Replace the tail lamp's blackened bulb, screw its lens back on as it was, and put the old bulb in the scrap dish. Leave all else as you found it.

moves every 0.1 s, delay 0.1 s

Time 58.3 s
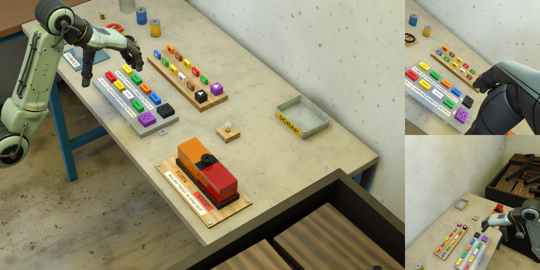C544 R440745557500600500579500562115t519487648i527625649m505626650r484626645e380758505

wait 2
Ri501500500m501500500r500488501
Ri502500500m502500500r500451492
Ri503500500m502500500r502431465
Rm502500500r503444438
Rr504475447
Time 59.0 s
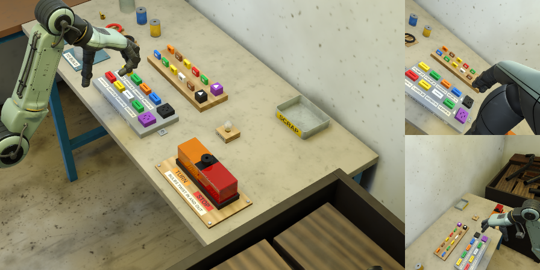C544 R440745557500600500579500562115t519487648i530625649m507626650r484561621e380758505

hold
Rr500500492
hold
hold
hold
Re498499498
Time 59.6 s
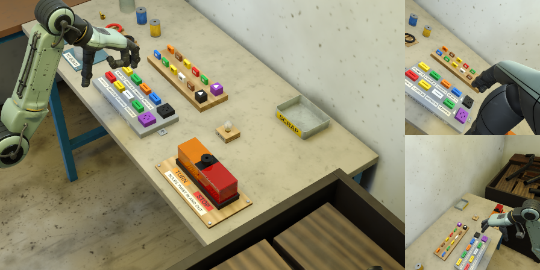C544 R440745557500600500579500562115t519487647i530625649m508626650r487548580e380758505

hold
R500501500e496498497
Re495497496
Re494496496
Re494495495
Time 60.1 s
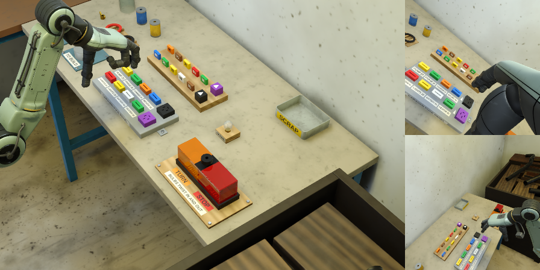C544 R440745557500600500579500562115t519487647i530625649m508626650r487548580e378756503

Re493495495
Re493494495
Re492493494
Re492492494
Re491492493
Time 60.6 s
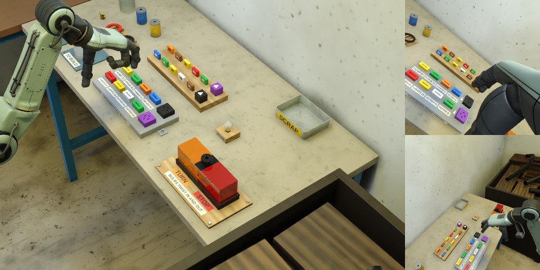C544 R440745557500600500579500562115t519487647i530625649m508626650r487548580e375753501

Re491491493
Re491490493
Re491490493
Re491490493
Re491490493
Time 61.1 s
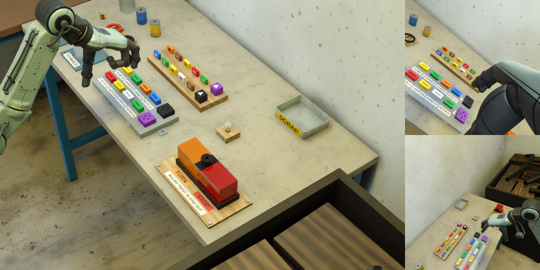C544 R440745557500600500578500562115t519487647i530625649m508626650r487548580e369747496

Re491489493
Re491488493
Re491488493
Re491488493
Re492487494
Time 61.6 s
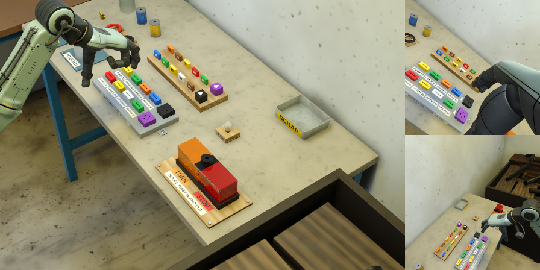C544 R440745557500600500578500562115t519487647i530625649m508626650r487548580e365740493

Re492487494
Re492487494
Re492487494
Re493486494
R500499500e493486494
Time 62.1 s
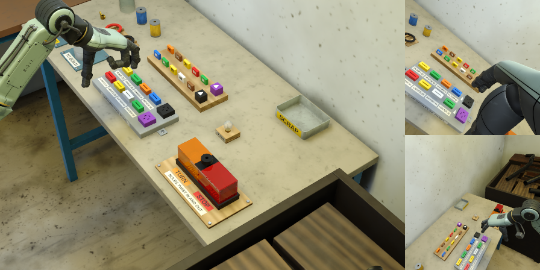C544 R440745557500600500578500562115t519487647i530625649m508626650r487548580e361732490

Re493486495
Re494489496
Re496491497
Re497493497
Re497494498
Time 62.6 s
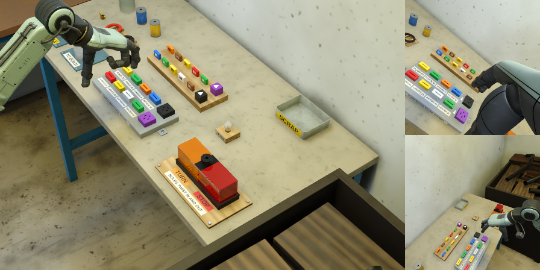C544 R440745557500600500579500562115t519487647i530625649m508626650r487548580e358727488

hold
Re499496499
R500498500
hold
hold
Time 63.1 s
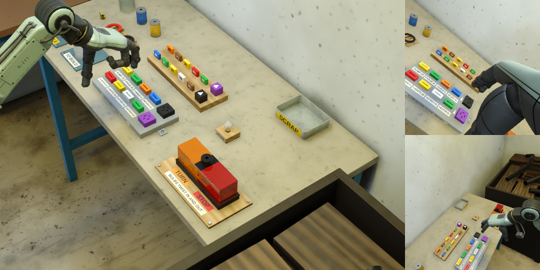C544 R440745557500600500579500562115t519487647i530625649m508626650r487548580e357724487

hold
B501500500
R500500500 B508500500
B518500500
B529500499
B538500499
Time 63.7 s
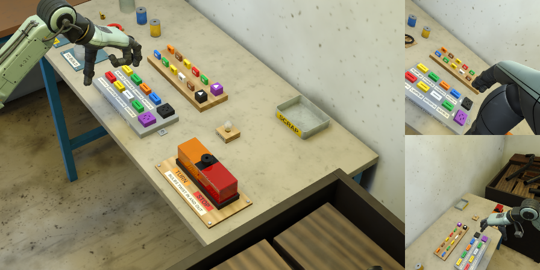C544 R443745560500600500579500562115t519487647i530625649m508626650r487548580e363724491

B546500499
B552500499
B555500499
B555500499
B554500499
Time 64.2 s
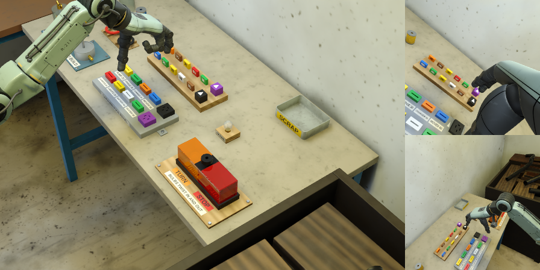C544 R463745575500600500579500562115t519487647i530625649m508626650r487548580e381724505

B551500499
B545500499
B537500499
B527500500
B517500500
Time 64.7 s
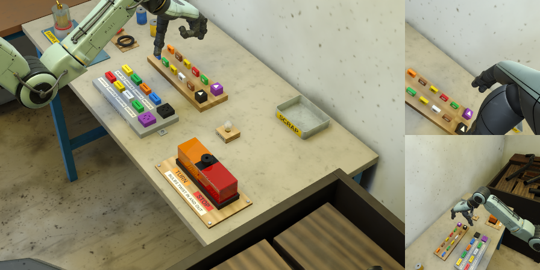C544 R485746591500600500579501561115t519487647i530625649m508626650r487548580e402724521

hold
hold
hold
hold
hold
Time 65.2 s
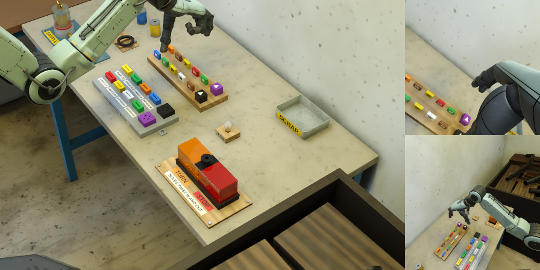C544 R488745593500600500579500561115t519487647i530625649m508626650r487548580e405724524

hold
hold
hold
R501500490500505500500t500502501i500496501m500498500
R504502480500510500500t500505501i500492501m500494500
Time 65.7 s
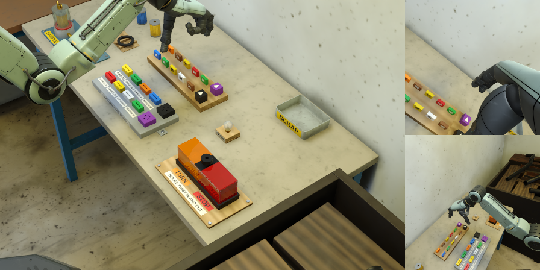C544 R488745593500600500580500561115t519487647i530625649m508626650r487548580e405725523

R506503472500514500500t500508501i500490500m500491500
R507503466500517500500t500510501i500490500m500490500
R507502464500518500500t500509501i500490500m500490500
R507503464499518500500t500506500i500490500m500490500
R507503465499518500500t500504498i500490500m500490500
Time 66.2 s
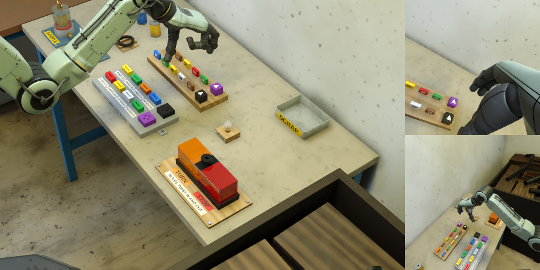C544 R491746578500600501593500537093t520499650i530610650m508613650r487548580e402728518

R507503465499518500500t500503498i500490500m500490500
R507503464499518500500t500506500i500490500m500489500
R507503464500518500500t500509500i500489500m500489500
R507503464500518500500t500510500i500495500m500489500
R507502465499518500500t500511500i500496500m500495500
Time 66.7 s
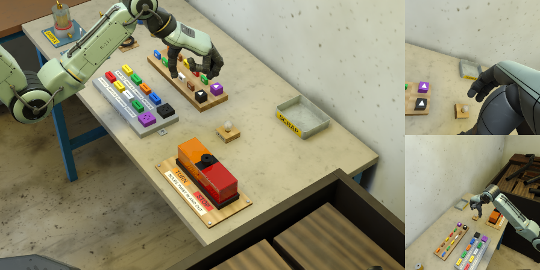C544 R495748557500600501600500503067t520508649i530593650m508596650r487548580e399730513

R507503465499518500500t500511500m500497500
R507504465499518500500t500503500i500497500m500497500
R507505465499518500500t501516497i500490498m500490497r500500498
R507506466499518500500t500501500i501500500m501500500r499500500
R507508467499518500500t499500500i500503500m500502500r500500501
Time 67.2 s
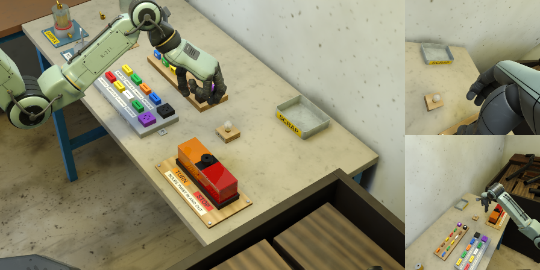C544 R499750537500600501595500468043t520523648i530585650m508586649r487548579e399730509

R507511467499518500500t499497501m500505501
R506514468500518500500i500502500
R506516468500517500500
R506518469499518500500
R506518471499517500500
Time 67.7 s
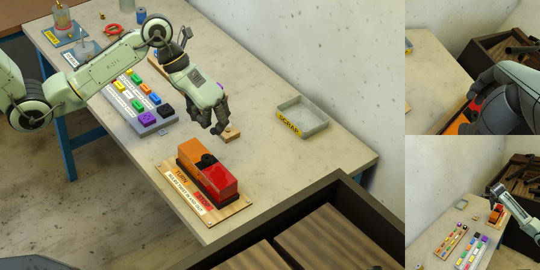C544 R503757519500600501578500438045t519524649i531588650m508589649r487548580e401730506

R505515476499514500500
R504511483500510500500
R502505491500505500500
hold
hold
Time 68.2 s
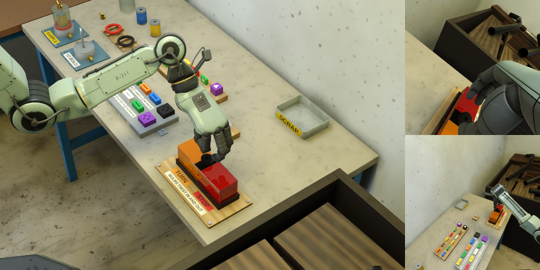C544 R505764507500600501561501421045t519524649i531589650m508589649r487548580e404729505

hold
R497506499t500504500i500497500m500497500
R495513497i500496500m500496500
R495515497t500501500i500501500m500501500
R497513499t500507499i500498500m500498500r500500499
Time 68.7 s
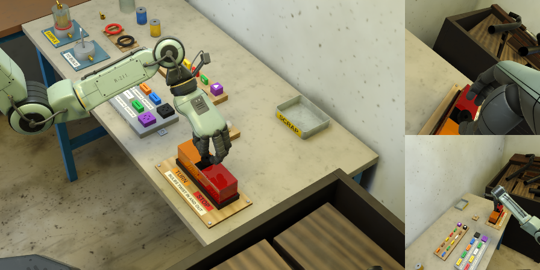C544 R504767507500600500562500421040t520527649i531586650m508586649r487548580e402730504

R499512500t500501500i500499500m500499500r499500500
R500511500t500502500r500500499
R500507500t501509498i499495499m500495499r500500497
Rt500501500i500498500m500498500r501500500
Rt500502501i500495501m500496501r500500501
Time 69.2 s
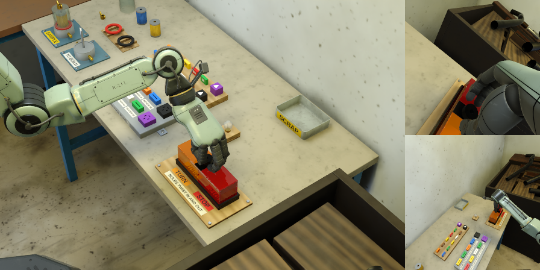C544 R503773506500600500562500421032t520532648i530584649m508584649r487548578e400731504

Rt499496501i500494501m500494501r500500502
Ri500490500m500490500
R500499500500498500500i500494500m500489500
R500499500500485500500t500501500i500498500m500499500
R499500501500470500500t501512498i499495498m500496497r500500498
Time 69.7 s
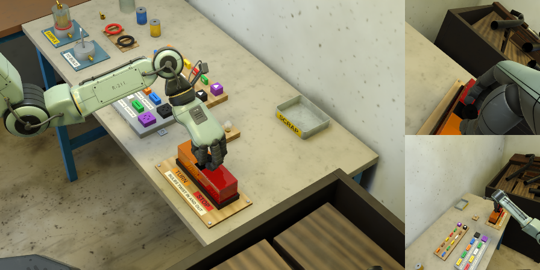C544 R503773506500600500563500422026t519530649i531575651m508575651r487548580e400731503

R499500501500465499500t502521495i499491497m499493496r500500496
R500500501500466499500t502524493i498488496m499489495
R500499501500468500500i498488496r500500496
R500499500501469500500t502524493i498486496m500488495r500500497
R500500500501469499500i498486495r500500497
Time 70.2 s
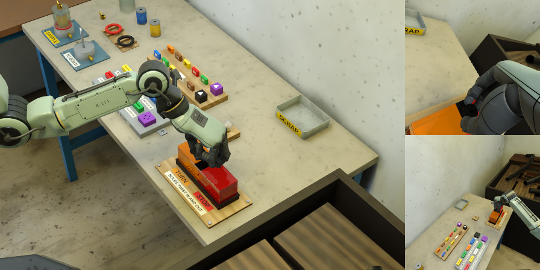C544 R503773506499600499596500472020t520535648i530574650m507574650r487548575e390734497

R500499500500469499500r500501497
R500499500500470500500
R500500500500470500500r500501497
R500500500500469500500
R500500500501468500500r500501497
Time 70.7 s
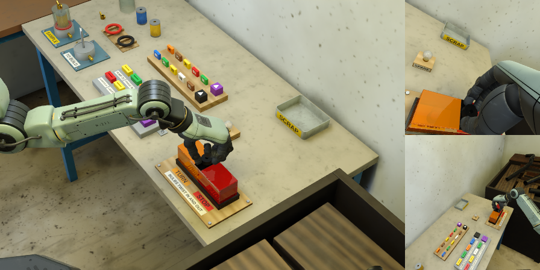C544 R503773506500600499593500536019t520534648i531573650m508574649r487550570e394734492

R500500500501467500500
R501500500500466500500
R501500500500464501500t501525492r500501499
R501500500500461501500
R501500500500459500500
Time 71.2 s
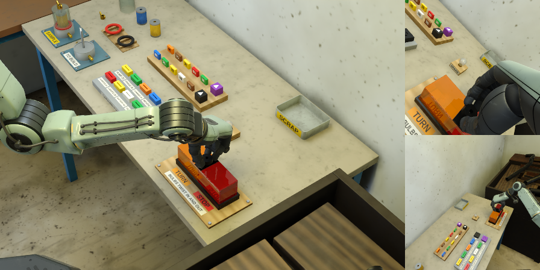C544 R503773506500600500557500582019t520534649i531573650m508573649r487551567e406729488

R501500500500458500500
R501500500500457501500
R501500500500458501500
R501500500499458501500
R501500500499459500500
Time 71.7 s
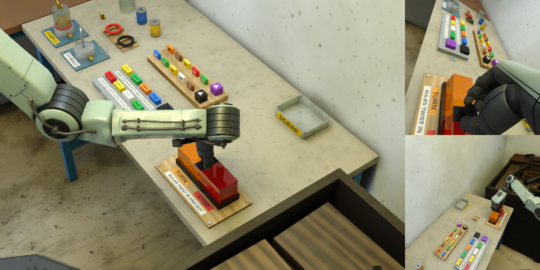C544 R503773506501600501473499596019t521535648i531573650m508573649r487551567e433711487

R501500501499460500500
R501500501499466501500
R501500501499482501500
hold
R501499501499499500500
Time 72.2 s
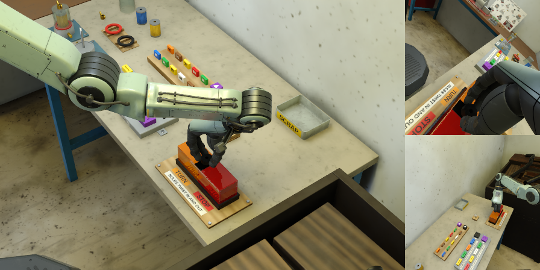C544 R503773506500600501427499568019t521535648i531574650m508574649r487551567e445699491

hold
hold
Rt499515496i499492498m500493498
R500500500t500502500i500498500m500499500
Rt500499500i500501500m500500499
R500500500499503500500m500500499
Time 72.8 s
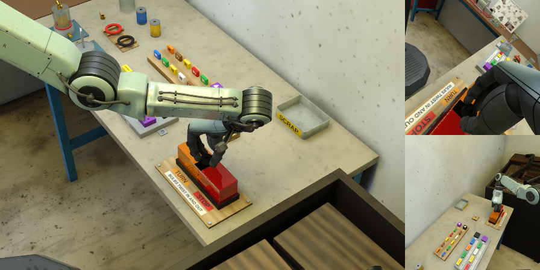C544 R503773506500600501426500568022t521534649i531575651m508575650r487551567e445699491

R500500500499517500500t500500499i499501499m500501499
R500500500500533500500t500499500m500501500
R499500500500540500500t500496500i500503500m500504500
R499500499500542500500t499494500i500507500m500507500r500498505
R499501500500542500500t499496500r500497507
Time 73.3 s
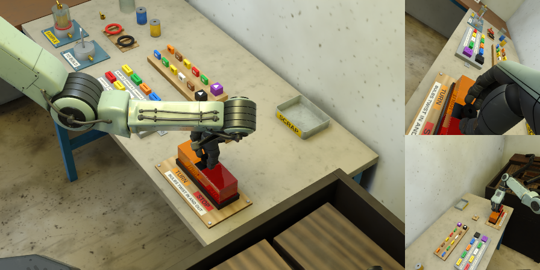C544 R503772506500600499476501597031t521529649i531580650m508580650r487551568e430714487

R499501501501543500500t499500500i500503500m500503500r500497508
R499501500501543500500t499502500r500499507
R499501500500542500500r500500505
R499501500500541500500
R499501500500538499500
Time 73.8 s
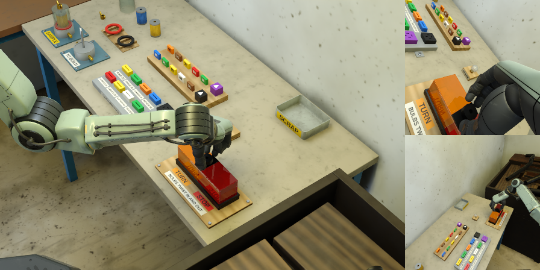C544 R503772506499600500548500588034t519529648i531583650m508583650r487548579e411726487

R500501500499536499500r500500501
R500501500499534500500
R500501500499533500500
R500501500499532499500
R499501500499531499500
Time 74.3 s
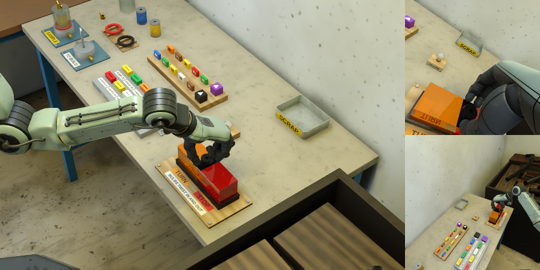C544 R503773506499600501592500539034t519529648i531583650m508583650r487548580e395733492

R499501500499530500500
R500500501500530500500
R500500501500530500500
R500501500499530500500
R501501500499531500500
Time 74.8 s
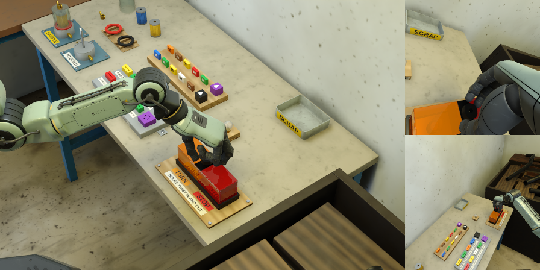C544 R503773506500600501597500475034t519529648i531583650m508583650r487548580e389735497

R500500500499532500500
R500500501499533501500
R501500501500535501500
R500501500500537501500
R500500500499539501500
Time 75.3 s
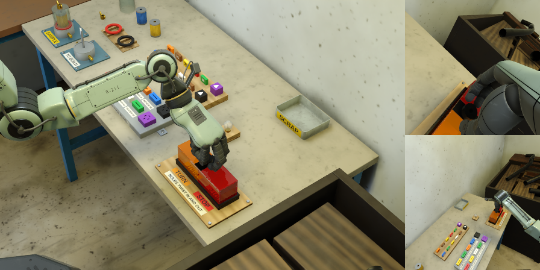C544 R503773506501600501561500421034t519529648i531583650m508583650r487548580e399731503

R500500501499541501500
R500500501500541501500
R500500500500541501500
R500499500500534501500t500502500i500497500m500498500
R500499500500518501500t500506500i500493500m500494500
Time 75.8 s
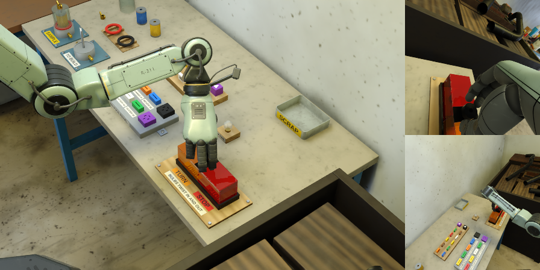C544 R503773506501600500495500400034t519529648i531583650m508583650r487548580e416723510

Rt500509500i500491500m500491500
Rt500510500i500490500m500490500
R500500500500493501500t500499500i500499500m499500500
R500500500500477501500t501508497i499496498m500498498r500500499
R500501501501464500500t501518494i498492496m500494496r500500497
